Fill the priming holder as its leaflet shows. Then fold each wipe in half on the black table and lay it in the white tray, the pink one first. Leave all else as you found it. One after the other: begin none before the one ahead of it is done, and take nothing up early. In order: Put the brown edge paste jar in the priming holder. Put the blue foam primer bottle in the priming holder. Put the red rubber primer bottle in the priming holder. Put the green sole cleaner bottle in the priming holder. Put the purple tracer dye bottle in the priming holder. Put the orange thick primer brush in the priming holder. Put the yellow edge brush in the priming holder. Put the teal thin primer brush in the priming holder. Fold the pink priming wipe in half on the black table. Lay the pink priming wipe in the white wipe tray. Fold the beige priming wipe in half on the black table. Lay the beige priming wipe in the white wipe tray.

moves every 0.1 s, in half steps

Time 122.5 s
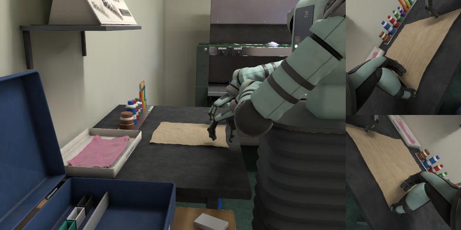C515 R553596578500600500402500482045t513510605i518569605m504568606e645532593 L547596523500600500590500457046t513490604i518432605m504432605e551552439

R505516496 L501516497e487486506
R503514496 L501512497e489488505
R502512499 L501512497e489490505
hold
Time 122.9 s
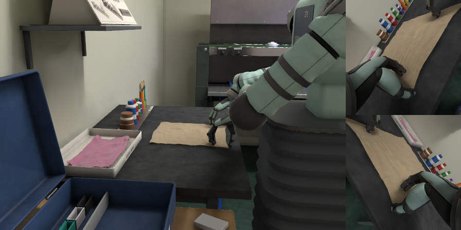C515 R553599578500600500402500482045t513510605i518569605m504568605e645534592 L546600523500600500590500457046t513490604i518432605m504432605e548549440

R501502497500500500500m500501500
hold
hold
Rt500503500i500497500m500498501 L497500499t500496500i500503500m500502500
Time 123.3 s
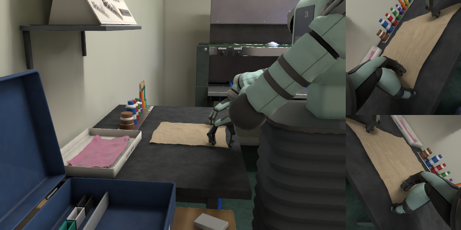C515 R553600578499600500402499482045t513510605i517568605m504568605e645534592 L547600523500600500590500457046t513490604i518432605m504431605e548549440

R496500497t500505500i500495500m500496501 L496500500t500494500i500505500m500504500
Rm500495500 L496500502i500505500m500504500
R496500497t500505500i500495500m500495500 L496500502t500496500i500505500m500504501
R496500497t500504500i500495500m500495500 L496500500t500496500i500505500m500504501
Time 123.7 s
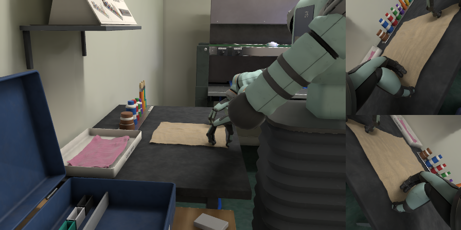C515 R552600578499600500402499482036t513515605i517563605m503563605e644535592 L545599523500600500590500457035t513484604i517437605m504436605e547549441

R496500497t500505500i500495500m500495500 L496500500t500496500i500505500m500504500
R496502497t500505500i500495500m500495500 L496500502t500496500i500505500m500505500
R496502497t500505500i500494500m500495500 L498500501t500496500i500505500m500504500
R496502497t500506500i500494500m500495500 L497500499t500496500i500505500m500504500
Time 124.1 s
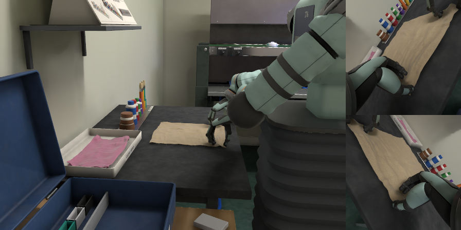C515 R551599577499600500402499482027t513518605i517558606m503558605e643535592 L544599524500600500590500457027t513480605i517441605m504441605e547548441

R496502497t500506500i500494500m500495500 L497500499t500496500i500505500m500505500
R497502499t500507500i500493500m500495500 L496500502t500496500i500505500
R497502499t500507499i500493499m500495500 L496500502t500495500i500506500m500504500
R496502497t500508499i500492499m500495500 L497500499t500495500i500506500m500505500
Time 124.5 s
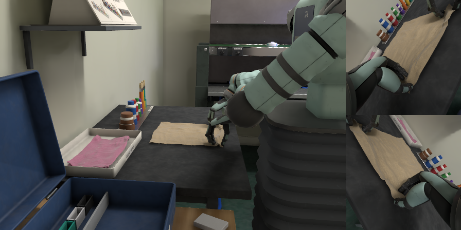C515 R550599577499600500402499482015t513525605i517553606m503553605e642536592 L543599524500600500590500457017t513476605i517446606m504446605e547548442

Rt500506499i500492499m500494499 L497502499t500495500i500506500
R499502498t500505500m500495500 L498502501t500495499i500507499m500505500
R499502498t500504500i500498499m500495500 L498502501t500494499i500507499m500505500
R499502498t500504500m500495500 Li500502499m500505500
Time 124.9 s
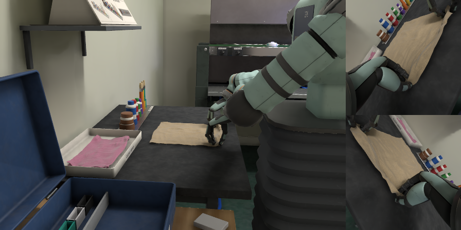C515 R549599577499600500402499482006t513529605i517549605m503548605e641536592 L542599525500600500590500457008t513472605i518451606m504452605e546547442

Rt500506500m500495500 L500502500t500495500m500505500
Rm500500499 Lt500495500m500505500
R502502499t500506498i500499500m500498499 Lt500498500m500501500
Rt501513495i500493498m501494498 Lt501491497i500505499m500503498
